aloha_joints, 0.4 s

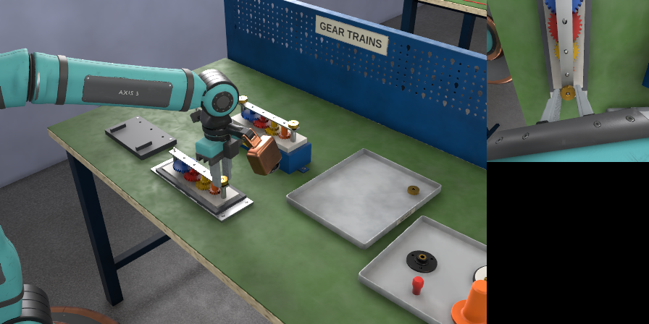R joints 42 -6 114 0 71 61, 453 -347 79, 0 0 -100, 97 -23 0, 27. Camera -459 -861 834, 74 37 -56, 42 -91 -5
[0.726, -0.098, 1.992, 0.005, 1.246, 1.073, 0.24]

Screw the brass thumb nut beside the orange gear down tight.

[0.727, -0.099, 1.994, 0.005, 1.242, 2.096, 0.00]
